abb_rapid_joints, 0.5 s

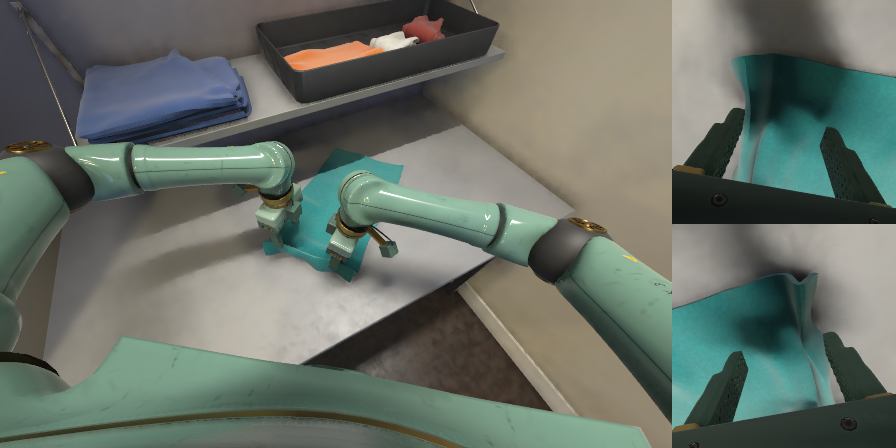R joints 67 12 -85 96 92 -97 38, 398 40 53, 0 18 -98, -96 28 5, 66. L joints 77 40 -93 103 103 -95 -13, 435 179 52, -6 0 -100, 96 -27 -6, 66. Torso joints 340. Base. Head 9 56. Camera 135 11 564, 55 8 -83, 15 -99 0
T_ROB_R: MoveAbsJ [66.9,12.1,-85.3,95.8,91.8,-96.9,38.3], vmax, fine, tool0;
T_ROB_R: g_MoveTo 66.2;
T_ROB_L: MoveAbsJ [76.8,40.1,-93.4,102.5,103.0,-94.6,-13.2], vmax, fine, tool0;
T_ROB_L: g_MoveTo 66.1;
Set_torso [340.4];
Set_base [0.0,0.0,0.0];
Set_head [8.6,56.1];

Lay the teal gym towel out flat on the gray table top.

T_ROB_R: MoveAbsJ [67.8,10.4,-88.4,99.3,90.7,-99.8,45.3], vmax, fine, tool0;
T_ROB_R: g_MoveTo 63.2;
T_ROB_L: MoveAbsJ [74.5,45.7,-92.2,109.5,99.3,-90.5,-13.7], vmax, fine, tool0;
T_ROB_L: g_MoveTo 63.1;
Set_base [0.0,0.1,0.0];
Set_head [8.6,56.0];
